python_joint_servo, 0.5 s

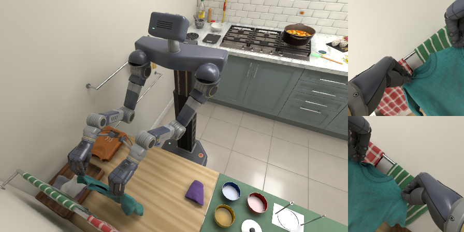R joints 6 49 -15 82 11 -58 3, 715 -135 1173, 54 9 -83, 82 14 55, 0, tips 14 43 124, 21 49 125, 2 51 127, -13 47 121, -28 49 109. L joints -25 51 15 78 -14 -56 1, 715 45 1175, 55 -9 -83, -82 9 -56, 0, tips 16 -41 126, 21 -54 127, 2 -48 126, -13 -47 122, -28 -49 109. Torso joints 672. Base. Camera 813 411 1899, -58 -33 -75, -44 90 -6
right.servo_j([0.104, 0.858, -0.254, 1.425, 0.188, -1.018, 0.045])
right.gripper.move(0.000)
right.move_thumb(0.014, 0.043, 0.124)
right.move_index(0.021, 0.049, 0.125)
right.move_middle(0.002, 0.051, 0.127)
right.move_ring(-0.013, 0.047, 0.121)
right.move_little(-0.028, 0.049, 0.109)
left.servo_j([-0.442, 0.891, 0.262, 1.359, -0.242, -0.974, 0.011])
left.gripper.move(0.000)
left.move_thumb(0.016, -0.041, 0.126)
left.move_index(0.021, -0.054, 0.127)
left.move_middle(0.002, -0.048, 0.126)
left.move_ring(-0.013, -0.047, 0.122)
left.move_little(-0.028, -0.049, 0.109)
torso.move(0.672)
base.move(0.000, 0.000, 0.000)

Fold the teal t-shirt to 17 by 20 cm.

right.servo_j([0.075, 0.805, -0.265, 1.444, 0.137, -0.987, 0.082])
right.move_thumb(0.019, 0.071, 0.110)
right.move_index(0.019, 0.033, 0.118)
right.move_middle(0.005, 0.041, 0.121)
left.servo_j([-0.421, 0.824, 0.272, 1.407, -0.197, -0.955, -0.019])
left.move_thumb(0.018, -0.077, 0.110)
left.move_index(0.019, -0.032, 0.117)
left.move_middle(0.005, -0.039, 0.120)
